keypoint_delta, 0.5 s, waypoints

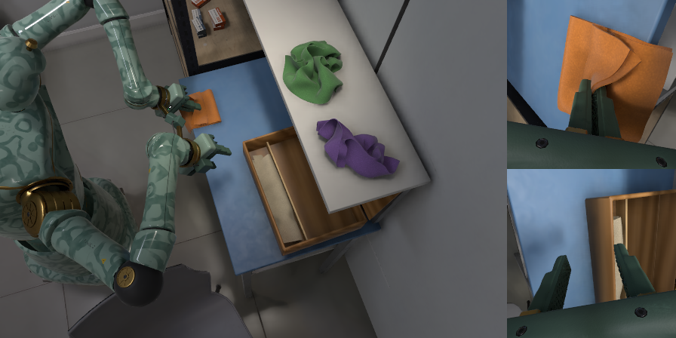R -92 1005 463, 50 82 28, 72 -57 40, 49. L -181 1125 693, 67 71 21, -68 70 -21, 3. Base. Camera 1144, 0 92 40, 100 0 0

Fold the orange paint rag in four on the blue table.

R500500500 L504501502504497500498504498 B500500500
